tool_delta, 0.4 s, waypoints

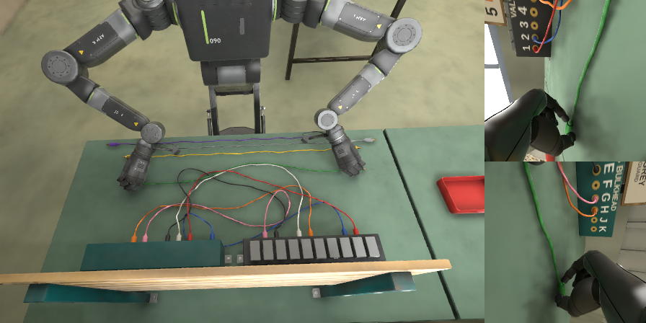R -433 796 375, -72 69 -8, 9 -2 -100, 9, tips 14 30 124, 15 64 125, 6 44 74, -10 41 66, -22 39 60. L 384 796 423, 72 70 -4, 4 1 100, 9, tips 15 -29 124, 15 -64 125, 6 -43 74, -10 -40 66, -22 -39 60. Base. Camera 809, -3 87 50, 100 3 0

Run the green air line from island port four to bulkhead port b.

R501500502500500500491t501508500i501493500m500500500r500500500l500500500 L501501502500500500492t500494500i500505500m500500500r500500499l500500500 B500500500
